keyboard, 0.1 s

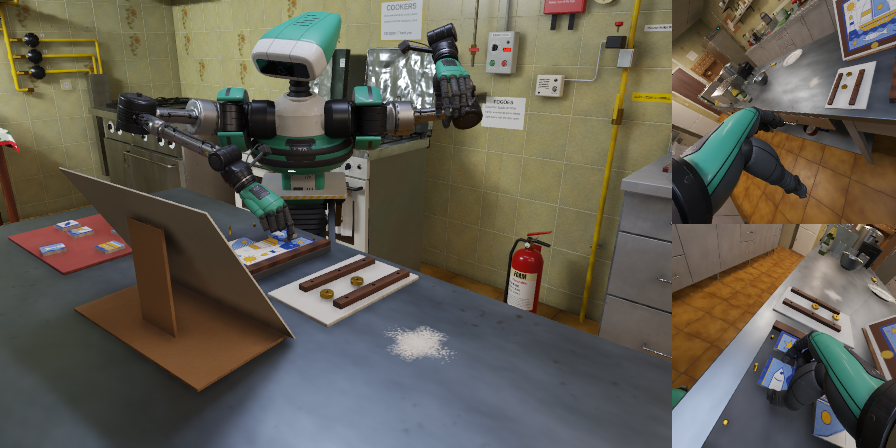R -136 429 1147, 22 96 19, 72 -2 -69, 32, tips 17 12 125, 15 74 126, 7 45 63, -10 42 56, -22 42 51. L 264 161 1255, 1 99 -16, -3 16 99, 96, tips 15 12 123, 21 -106 124, 4 -106 125, -13 -107 122, -28 -104 102. Base. Camera 468, 0 34 94, 100 1 0

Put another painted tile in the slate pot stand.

R> d1 r2 w1 k2 l2 z2 thumb 0 -1 0 index 0 1 0
